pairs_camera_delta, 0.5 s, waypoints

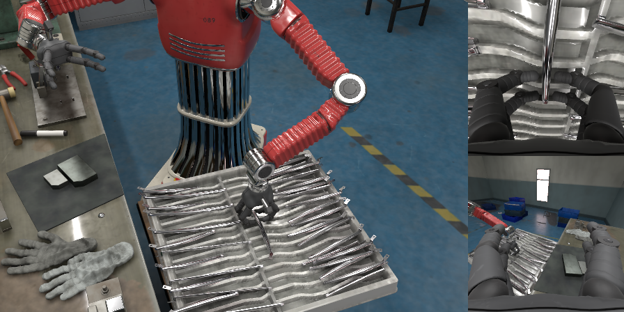R -417 -227 1325, 71 52 -48, -70 41 -59, 126, tips 18 -74 147, 18 74 147, -18 74 147, -18 -74 147. L 71 199 1574, 0 74 67, -94 23 -26, 21, tips 18 18 131, 18 -18 130, -18 -18 131, -18 18 131. Camera 1663, 0 -74 -67

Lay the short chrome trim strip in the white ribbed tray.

R: position x=+0 y=+0 z=+0 | L: position x=+0 y=-72 z=-59 rotation rx=-21.1 ry=-1.4 rz=+1.5 thumb thumb_x=+0 thumb_y=+0 thumb_z=+0 index index_x=+0 index_y=+0 index_z=+0 middle middle_x=+0 middle_y=+0 middle_z=+0 ring ring_x=+0 ring_y=+0 ring_z=+0
